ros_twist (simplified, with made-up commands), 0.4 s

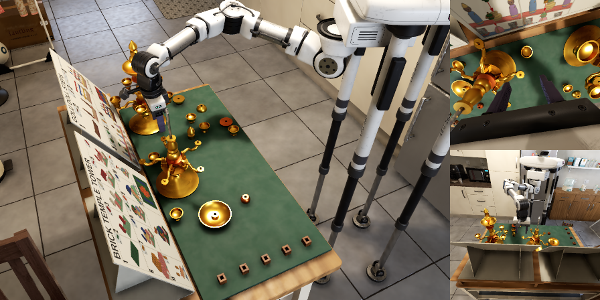R 810 141 201, -3 -2 -100, 42 -91 0, 60. Base. Camera 577 1129 1058, 1 -71 -71, -100 -1 -1

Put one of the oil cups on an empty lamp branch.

twist: {linear: {x: -0.157, y: -0.151, z: -0.026}, angular: {x: 0.22, y: -0.34, z: 0.58}}
gripper: {position: 0.060}
cmd_vel: {linear: {x: 0.000, y: 0.000}, angular: {z: 0.000}}
